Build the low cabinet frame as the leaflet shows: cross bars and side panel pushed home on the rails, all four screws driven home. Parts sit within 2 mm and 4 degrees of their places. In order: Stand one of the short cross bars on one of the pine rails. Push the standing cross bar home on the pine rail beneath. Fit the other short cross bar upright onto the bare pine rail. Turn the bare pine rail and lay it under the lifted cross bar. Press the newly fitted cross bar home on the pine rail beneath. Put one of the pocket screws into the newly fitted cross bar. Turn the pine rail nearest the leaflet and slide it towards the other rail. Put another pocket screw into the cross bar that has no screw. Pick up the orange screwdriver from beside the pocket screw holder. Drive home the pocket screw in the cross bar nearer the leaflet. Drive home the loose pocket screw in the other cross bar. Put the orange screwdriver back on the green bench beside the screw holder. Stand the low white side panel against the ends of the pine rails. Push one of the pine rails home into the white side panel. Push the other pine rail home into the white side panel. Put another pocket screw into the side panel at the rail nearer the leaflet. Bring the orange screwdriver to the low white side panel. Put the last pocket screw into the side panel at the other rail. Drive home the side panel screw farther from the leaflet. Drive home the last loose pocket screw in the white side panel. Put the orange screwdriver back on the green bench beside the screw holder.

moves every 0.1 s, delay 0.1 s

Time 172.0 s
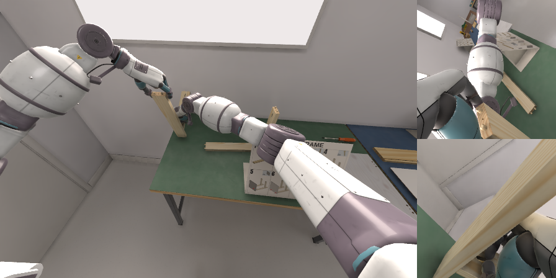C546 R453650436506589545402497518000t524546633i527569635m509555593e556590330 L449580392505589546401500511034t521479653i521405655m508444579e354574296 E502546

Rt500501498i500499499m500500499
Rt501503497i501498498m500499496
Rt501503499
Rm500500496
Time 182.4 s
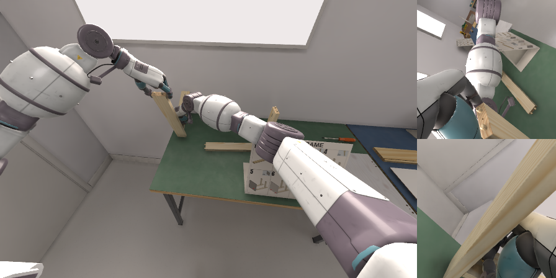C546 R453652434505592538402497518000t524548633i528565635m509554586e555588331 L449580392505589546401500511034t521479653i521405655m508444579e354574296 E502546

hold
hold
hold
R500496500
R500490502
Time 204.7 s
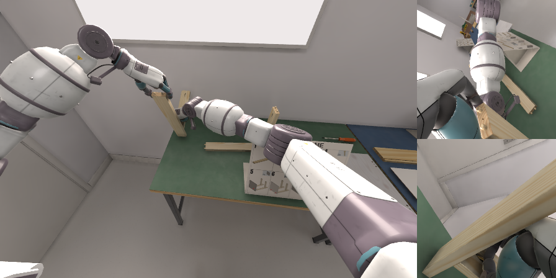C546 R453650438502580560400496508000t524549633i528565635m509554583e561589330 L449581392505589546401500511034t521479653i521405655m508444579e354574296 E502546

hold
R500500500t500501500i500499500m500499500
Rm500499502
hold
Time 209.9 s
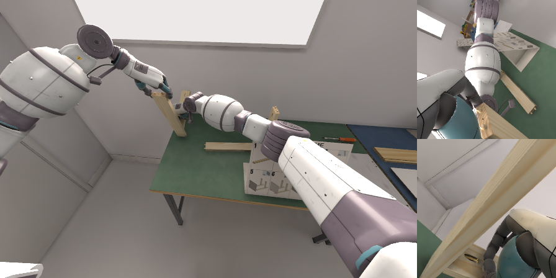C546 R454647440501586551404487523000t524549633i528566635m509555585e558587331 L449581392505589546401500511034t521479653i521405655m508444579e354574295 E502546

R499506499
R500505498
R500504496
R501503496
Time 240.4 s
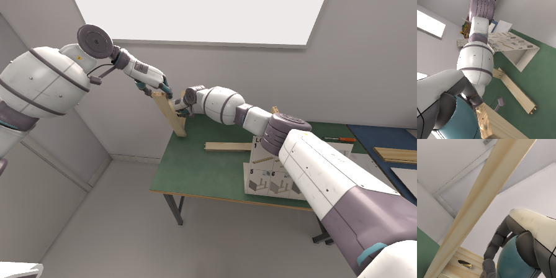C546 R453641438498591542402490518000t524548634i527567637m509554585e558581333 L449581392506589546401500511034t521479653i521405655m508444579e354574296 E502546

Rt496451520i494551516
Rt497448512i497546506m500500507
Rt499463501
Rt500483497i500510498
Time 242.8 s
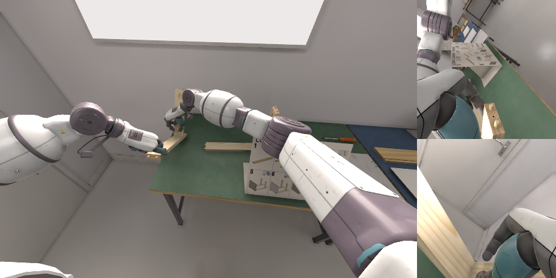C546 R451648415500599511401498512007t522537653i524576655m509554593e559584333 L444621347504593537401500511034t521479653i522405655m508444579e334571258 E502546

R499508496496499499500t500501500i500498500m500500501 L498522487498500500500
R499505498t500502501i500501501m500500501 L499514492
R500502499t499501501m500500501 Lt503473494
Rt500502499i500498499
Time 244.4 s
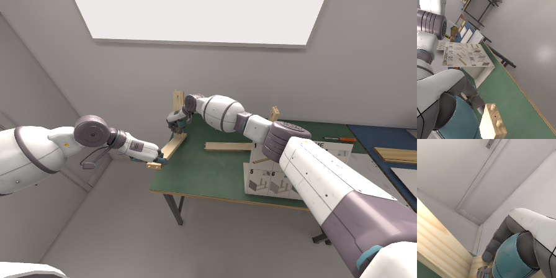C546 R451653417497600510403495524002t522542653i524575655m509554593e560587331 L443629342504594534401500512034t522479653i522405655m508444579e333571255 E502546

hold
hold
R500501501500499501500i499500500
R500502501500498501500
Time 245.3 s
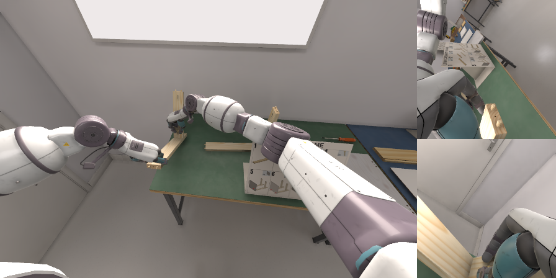C546 R451654417495599510403493522002t522542653i524574655m509554593e559588331 L443629343504594534401500512034t522479653i522405655m508444579e333571255 E502546

hold
R501501500
Rt499503500i500498500
Rt499504500i500496500
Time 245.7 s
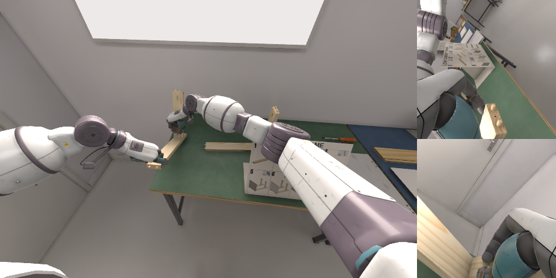C546 R451654417495599509403493522002t522542653i524574655m509554593e559588331 L443629342504594534401500512034t522479653i522405655m508444579e333571255 E502546

Rt500504500
Rt500505500i501495500
Rt499505500i500495500
Rt499505500i501495500
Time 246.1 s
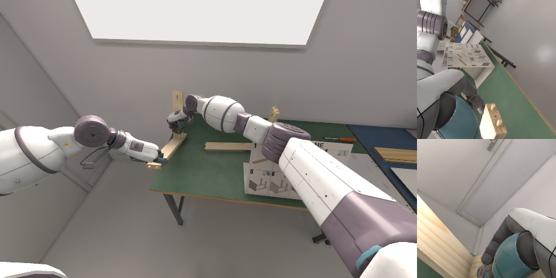C546 R452654417496599509403494522000t522545653i524570655m509554593e559588331 L443629342504594534401500512034t522479653i522405655m508444579e333571255 E502546

hold
Rt499505499i501496499m500500499
Rt499507498i501494499m500499496
hold
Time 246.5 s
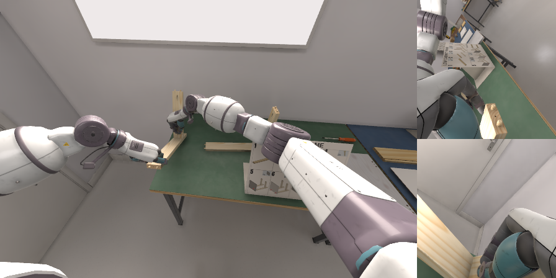C546 R452654417496599509403494522000t523548654i525566655m509554593e559588331 L443629342504594534401500512034t522479653i522405655m508444579e333571255 E502546

Rm500500496
Rm500500496
Rt498505499i500496499
Rm500500498
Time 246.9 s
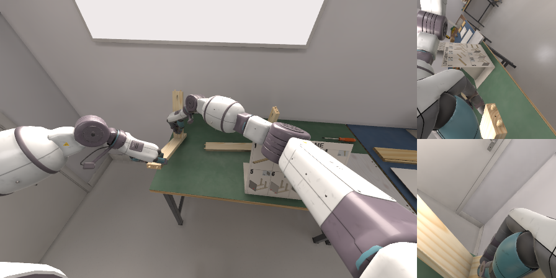C546 R452654417496599509403494522000t523549654i525565655m509554588e559588331 L443629342504594534401500512034t522479653i522405655m508444579e333571255 E502546

Rt498504498i500497499m500501500
Rt498502499i501500500m500500503
Ri500501500m500500504
Rt499503499i500501500m500500504
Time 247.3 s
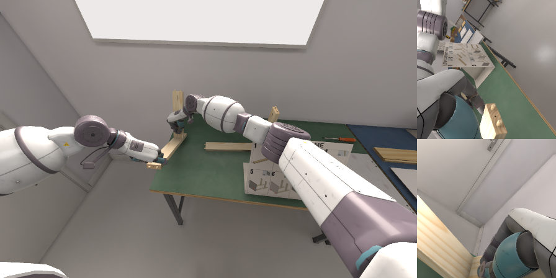C546 R452654417496599509403493522000t523548654i525564655m509554587e559588331 L443629342504594534401500512034t522479653i522405655m508444579e333571255 E502546

Rm500500503
Rt499503499m500500502
Rm500500502
hold
Rt498502499i500502500
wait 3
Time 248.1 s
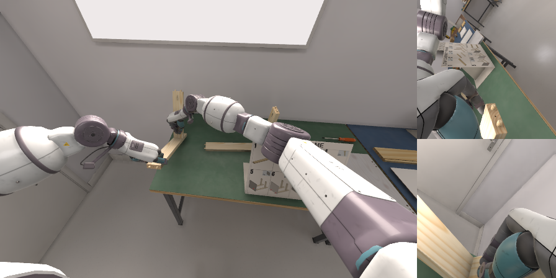C546 R452654417495599509403493522000t523547654i526564655m509554592e559588331 L443629342504594534401500512034t522479653i522405655m508444579e333571255 E502546

Rt499503499
hold
hold
Rt498503499
hold
hold
Rm500500499 Lt502472494
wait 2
Ri500503501
Rt498502499
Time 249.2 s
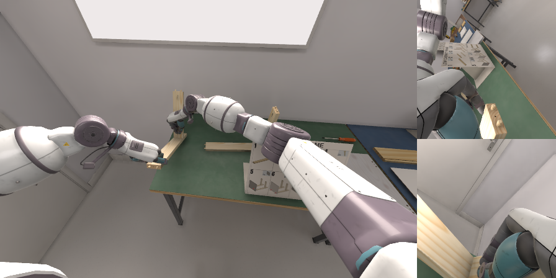C546 R452654417496599509403493522000t523547654i526564655m509554591e559588331 L443629342504594534401500512034t522479653i522405655m508444579e333571255 E502546

hold
Rt499506498i501497499m500500498
Rm500500496
R500499501
R500498501t499504499i500498499m500500496
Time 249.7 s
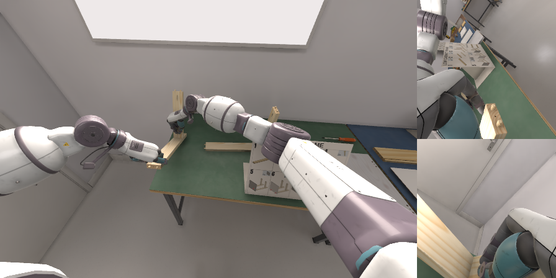C546 R452654417496599509403494522000t523549653i526566655m509554590e559588331 L443629342504594534401500512034t522479653i522405655m508444579e333571255 E502546

R500498501m500500497
R500498501i500498499
R501498501501500502500
R501496501501501505500t498502499
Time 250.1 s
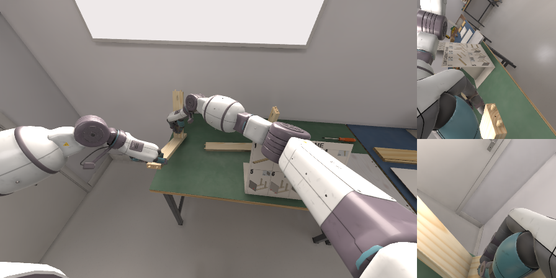C546 R452653417496599509403494522000t523550653i526567655m509554585e559588331 L443629342504594534401500512034t522479653i522405655m508444579e333571255 E502546

R502497501501501506500
R502497501501501506500
Rt499502499
hold
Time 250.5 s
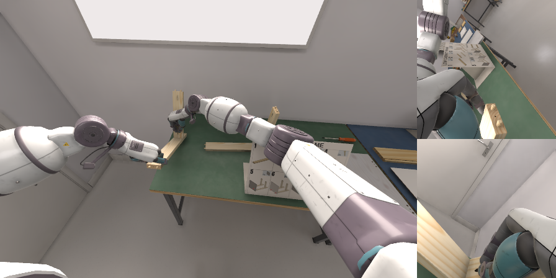C546 R452652418489599511404486523000t522550653i526567655m509554585e562590329 L443629342504594534401500512034t522479653i522405655m508444579e333571255 E502546

R499500500
hold
hold
hold
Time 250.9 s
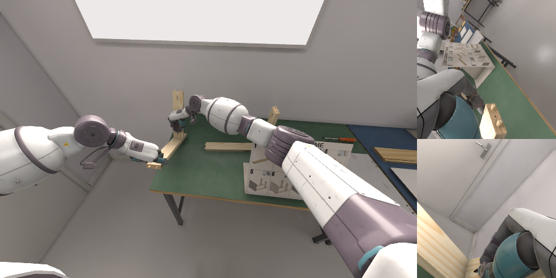C546 R452652418488599511404485523000t522550652i526567655m509554585e563591329 L443629342504594534401500512034t522479653i522405655m508444579e333571255 E502546

R501500500500501502500
R502500500500501505500e508504497
R503501500500501506500
R502500500501501506500
R501501500
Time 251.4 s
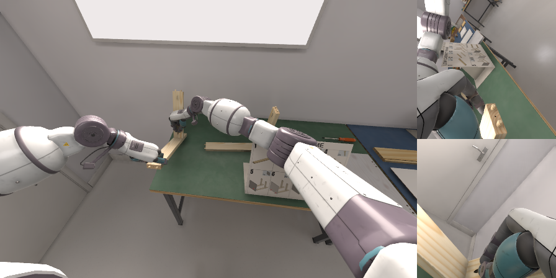C546 R452652418483598512405481524000t522550652i526567655m509554585e565592328 L443629342504594534401500512034t522479653i522405655m508444579e333571255 E502546

hold
hold
R500500500
Rt499503499i500496499
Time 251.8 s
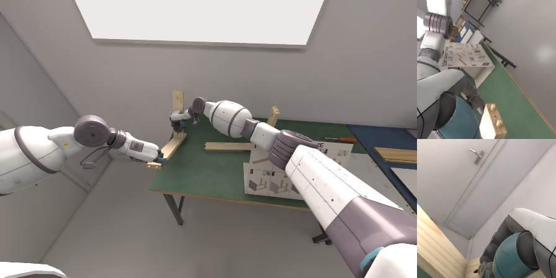C546 R452652418480597512406477525000t522550652i526567655m509554585e566594327 L443629342504594534401500512034t522479653i522405655m508444579e333571255 E502546

R500497498t499502499i500498499
R499492494t499497500i500503500m500500503
R498487490t499493500i499507500m500500506
R498486488t499489500i498511500m500500507
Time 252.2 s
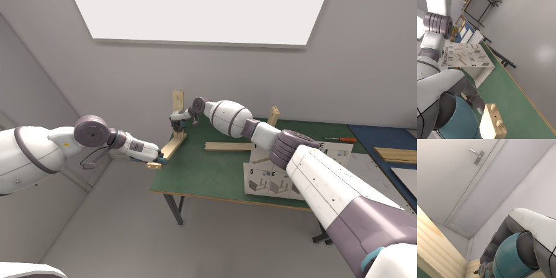C546 R452650417480597512406477525000t522549652i526567655m509554586e567593327 L443629342504594534401500512034t522479653i522405655m508444579e333571255 E502546

R499489491t500488500i498512500
R499494495t500492501i499508500
hold
hold
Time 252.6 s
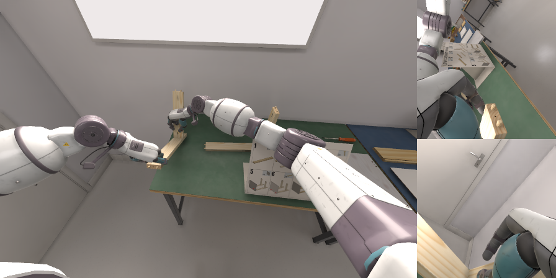C546 R452646413480597513406477525009t521537652i524579655m509554592e571592327 L443629342504594534401500512034t522479653i522405655m508444579e333571255 E502546

Ri499500500
Rt500501500
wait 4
Rt500499501i500503501
Rt500489502i499515502
Rt500471503i498529502
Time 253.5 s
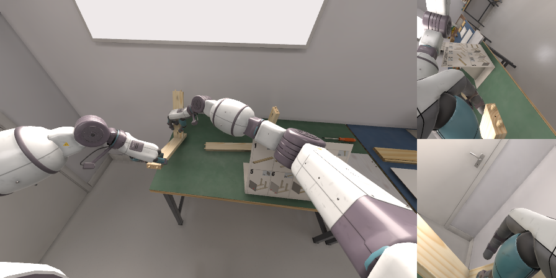C546 R451646413480597512406477525011t521536654i523582656m509554593e571592327 L443629342504594534401500512034t522479653i522405655m508444579e333571255 E502546

Rt501461500i499542498
Rt501461496i500532496
Rt500474495i500522495
R501499500t500486497
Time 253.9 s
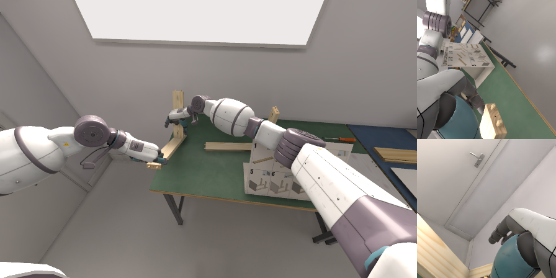C546 R451646413480597512406477525073t522495654i522624654m509554593e571592327 L443629342504594534401500512034t522479653i522405655m508444579e333571255 E502546

Ri500504499
hold
Rt500507502i500498501 L500499500
R499500501503500499500t500510502i500495502 L500495502
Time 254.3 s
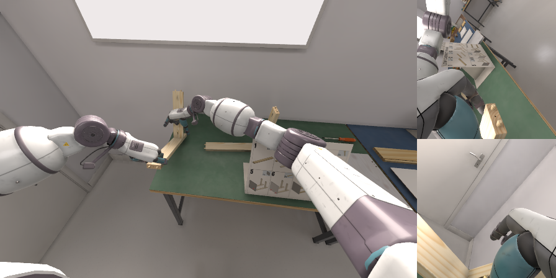C546 R452646413480597512406477525086t521486652i522630653m509554593e571592327 L443629342504594534401500512034t522479653i522405655m508444579e333571255 E502546

R499500503506501497500t500512501i500492502 L501490505500500500500
R499499504509501496500t500511500i500490501 L501486508501500500500
R500499506511500495500t500510499i500490500 L501484509
R500501506513500494500t500510500i500492499 L501481510501500500500
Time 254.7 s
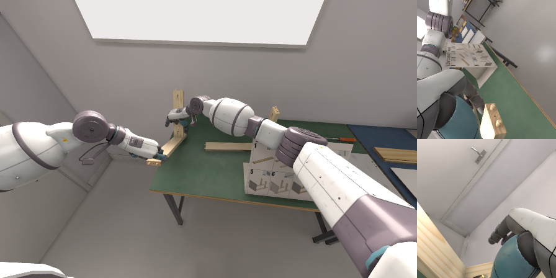C546 R452646415484596521405479524066t522500653i522618656m509554593e572591328 L443625345504593535401500512034t522479653i522405655m508444579e333571256 E502546

R500501507514501493500t500510500i500492499 L502480512
R499501507515501493500t500509497i500491500 L501479514501500500500
R499500507515500493500t501510490i500490497 L501478515502500500500
R499501507515500492500t502511484i501489491e500497501 L502478515
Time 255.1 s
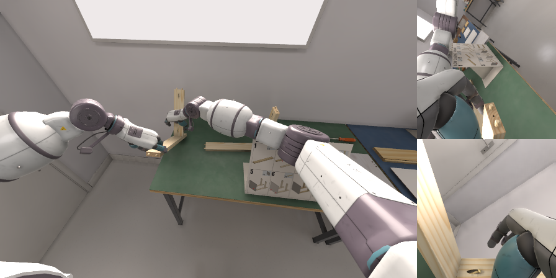C546 R452646419493592540404484521048t522513652i522608655m509554593e573589328 L444617350505593536401500512034t522479653i522405655m508444579e335572259 E502546

R500501507516500492500t502509483i502490485e499500500 L502478516502499500500
R499502507515500492500t501507489i502491484 L502479516502499500500
R500503506514500493500t501507495i502491489 L502480516e504500513
R499503505513500494500t500509498i501491495 L502482514502500500500
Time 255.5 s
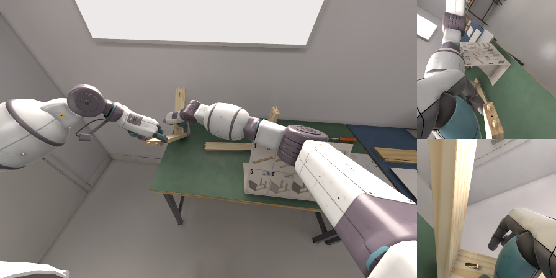C546 R452646423502582558402490518029t524524634i524593638m509554593e572589329 L445609356505592538401500511034t522479653i523405655m508444579e337573265 E502546

R500503505513500494500t500510499i501490499 L501484514
R500501505511499495500t500506500i501490500 L501487512
R500502503509500496500t500503500i501490500 L501489510502500500500
Rt500504500i500495500 L501493505
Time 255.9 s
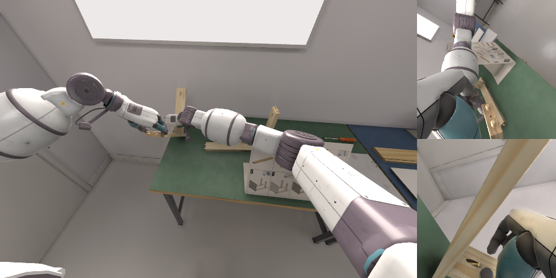C546 R452646425507571570401495516013t524534633i526581635m509554593e571593327 L445602362505592539401500511034t522479653i523405655m508444579e339574270 E502546

R500501500502500499500t500506500i500496500
Rt501499499i501496499m500500499 L500499500
Rt500497500i500499500m500500501
Rt500499500
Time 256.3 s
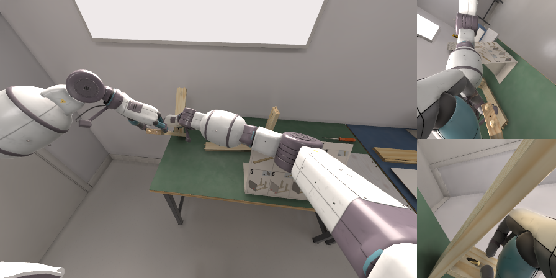C546 R452646425508569572401496516007t524537633i527575635m509554592e570594326 L445601363505591540401500511034t522479653i523405655m508444579e339574271 E502546

Rt500503500i500501500m500500501
Rt500505500
Rt500502499i500498499
Rt500506498i501494498m500500497 L500501500
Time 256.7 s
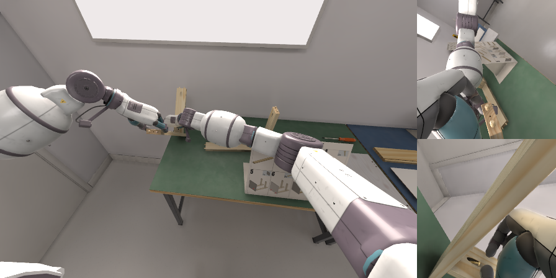C546 R452647425508569572401496516006t524539633i527576635m509554593e570595326 L445601363505591540401500511034t522479653i523405655m508444579e339574271 E502546

Rt500502500i500500501m500500499
Rt500503499i500498499m500500499
Rt499499501i499503501m500500502
Rt500499501
R500503501500499501500
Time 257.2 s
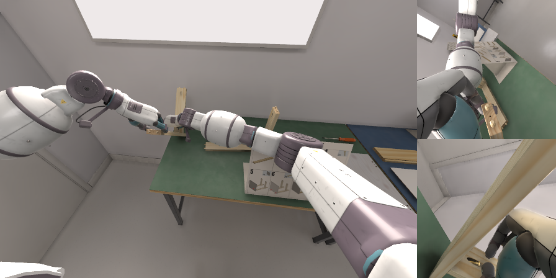C546 R452647425508569572401496516001t524542632i527573634m509554592e570595326 L445602363505591540401500511034t522479653i523405655m508444579e339574271 E502546

R499508503500496504500
R500512505500495505500
R500512504
R500510503
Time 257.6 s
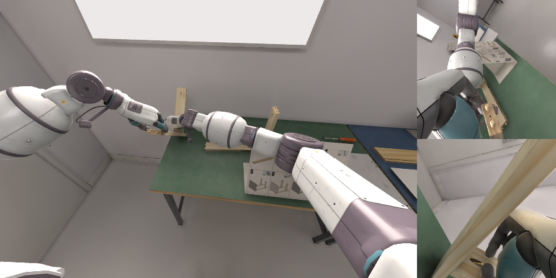C546 R452649427503569572401492512003t524541633i527575635m509554593e571595326 L445602363505591540401500511034t522479653i523405655m508444579e339574271 E502546

R499507501
R500504501
R500503501
hold
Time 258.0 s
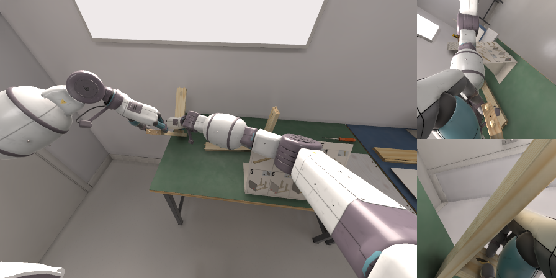C546 R452652427502569572401491511003t524541633i527575635m509554593e570596326 L445602363505591540401500511034t522479653i523405655m508444579e339574271 E502546

R501501501
hold
hold
R500501501
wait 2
R500502501t500501500i500499500 Lt503473494i502526494
Rt500505500i501496500
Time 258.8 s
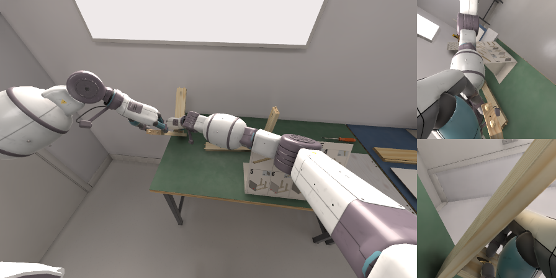C546 R452652428502569572401491511003t524541633i527575635m509554593e570596326 L445602363505591540401500511034t522479653i523405655m508444579e339574271 E502546

hold
Ri500496501
Rt500503501i500496501
Ri500496501 L500499500
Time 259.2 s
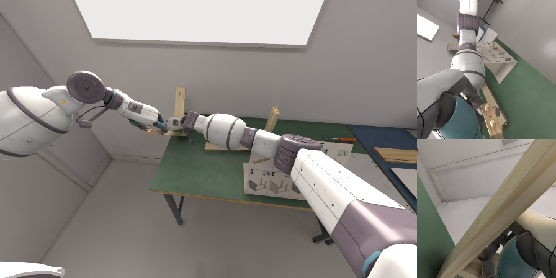C546 R452653428502569572401491511000t524546633i527571635m509554593e570596326 L445602363505591540401500512034t523479653i521405655m508444579e339574271 E502546

Rt500503500i501495500
Rt500504500
Rt500500499i500499500
Rt500502499i500498499m500500498
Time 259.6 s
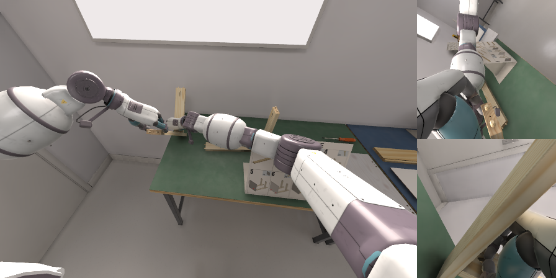C546 R452653428502569572401491511000t524548633i528567635m509554593e570596326 L446602363505591540401500512034t523479653i521405655m508444579e339574271 E502546

R500501502t500502498i500497498m500499496
hold
Rm500500496
Rt500503499m500500496 Lt501472495
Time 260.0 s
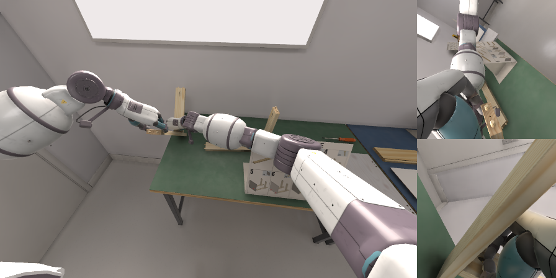C546 R452653428502569572401491511000t524549632i528565634m509553590e570596326 L446602363505591540401500512034t523479653i521405655m508444579e339574271 E502546

Rm500500496
Rm500500496
Rt500502500i500499500m500500498
Rt500498500i499504500m500500503
